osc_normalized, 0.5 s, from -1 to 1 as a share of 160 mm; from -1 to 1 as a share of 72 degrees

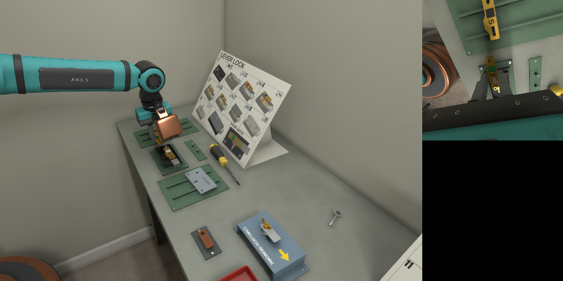R 716 -274 59, 0 1 -100, 88 -47 0, 22. Camera 189 -865 574, 68 47 -57, 56 -83 -2

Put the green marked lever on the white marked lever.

[-0.071, -0.243, -0.046, 0.000, 0.000, 0.000, 1.00]
